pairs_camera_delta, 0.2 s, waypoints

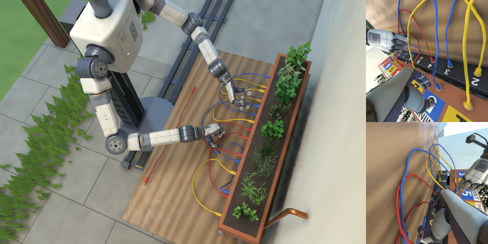R 193 88 1471, 67 60 44, 51 -80 32, 34, tips 16 10 118, 16 75 108, 6 44 74, -10 40 66, -22 38 60. L 326 -106 1404, 96 28 -6, 27 -94 -20, 27, tips 15 -26 124, 24 -68 125, 6 -68 125, -10 -40 66, -21 -39 59. Base. Camera 1422, -10 -42 -90

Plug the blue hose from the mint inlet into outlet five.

R: position x=+0 y=+1 z=-4 grip=-10 thumb thumb_x=+1 thumb_y=+9 thumb_z=-12 index index_x=+1 index_y=-4 index_z=+0 middle middle_x=+0 middle_y=+0 middle_z=+0 ring ring_x=+0 ring_y=+0 ring_z=+0 little little_x=+0 little_y=+0 little_z=+0 | L: position x=+0 y=+0 z=+0 grip=+1 thumb thumb_x=+0 thumb_y=+0 thumb_z=+0 index index_x=+0 index_y=+0 index_z=+0 middle middle_x=+0 middle_y=+0 middle_z=+0 ring ring_x=+0 ring_y=+0 ring_z=+0 little little_x=+0 little_y=+0 little_z=-1 | base forward=+0 left=+0 turn_left=+0.0
